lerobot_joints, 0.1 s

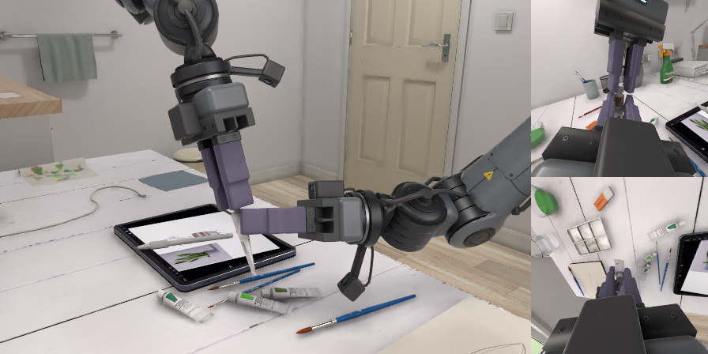R joints 45 26 -60 88 -75 -29 153, 469 -47 174, 6 34 -94, -34 -88 -34, 18. L joints 33 20 -111 68 61 5 36, 463 -31 146, 73 -68 6, -63 -70 -35, 20. Torso joints 553. Base. Camera 902 287 363, -80 -53 -29, -56 83 0
{"right_j1.pos": 45.4, "right_j2.pos": 25.6, "right_j3.pos": -59.5, "right_j4.pos": 88.0, "right_j5.pos": -75.3, "right_j6.pos": -28.6, "right_j7.pos": 152.7, "right_grip.pos": 19, "left_j1.pos": 33.4, "left_j2.pos": 20.0, "left_j3.pos": -110.9, "left_j4.pos": 68.1, "left_j5.pos": 60.9, "left_j6.pos": 5.3, "left_j7.pos": 36.2, "left_grip.pos": 21, "t1.pos": 552.6, "forward.pos": 0.0, "left.pos": 0.0, "turn_left.pos": 0.0}

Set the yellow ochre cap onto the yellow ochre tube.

{"right_j1.pos": 45.6, "right_j2.pos": 25.7, "right_j3.pos": -59.7, "right_j4.pos": 88.0, "right_j5.pos": -75.2, "right_j6.pos": -28.4, "right_j7.pos": 151.6, "right_grip.pos": 28, "left_j1.pos": 33.4, "left_j2.pos": 20.0, "left_j3.pos": -110.9, "left_j4.pos": 68.1, "left_j5.pos": 60.9, "left_j6.pos": 5.3, "left_j7.pos": 36.2, "left_grip.pos": 19, "t1.pos": 552.6, "forward.pos": -0.1, "left.pos": 0.1, "turn_left.pos": 0.0}
